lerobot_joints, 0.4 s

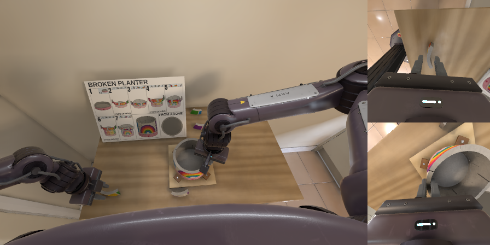R joints 89 35 -115 119 -68 -13 15, 346 -121 94, 0 -1 -100, 41 91 -1, 10. L joints 88 85 -127 128 -53 -16 28, 269 291 63, -1 -15 -99, 99 -11 0, 30. Torso joints 822. Base. Camera 126 -4 701, 57 -5 -82, -8 -100 0
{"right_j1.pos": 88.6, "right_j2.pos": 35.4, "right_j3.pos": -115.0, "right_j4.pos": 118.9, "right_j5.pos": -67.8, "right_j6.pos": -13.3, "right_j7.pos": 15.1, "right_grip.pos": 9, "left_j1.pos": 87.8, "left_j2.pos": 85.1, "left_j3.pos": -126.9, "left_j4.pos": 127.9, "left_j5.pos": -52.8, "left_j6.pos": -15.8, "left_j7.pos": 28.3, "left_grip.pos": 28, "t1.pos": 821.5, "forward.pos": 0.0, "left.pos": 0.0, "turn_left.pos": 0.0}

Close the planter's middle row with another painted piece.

{"right_j1.pos": 88.3, "right_j2.pos": 35.3, "right_j3.pos": -115.2, "right_j4.pos": 118.5, "right_j5.pos": -67.6, "right_j6.pos": -13.4, "right_j7.pos": 14.9, "right_grip.pos": 27, "left_j1.pos": 87.8, "left_j2.pos": 85.0, "left_j3.pos": -126.9, "left_j4.pos": 127.8, "left_j5.pos": -52.9, "left_j6.pos": -15.8, "left_j7.pos": 28.3, "left_grip.pos": 28, "t1.pos": 821.5, "forward.pos": 0.0, "left.pos": 0.0, "turn_left.pos": 0.0}
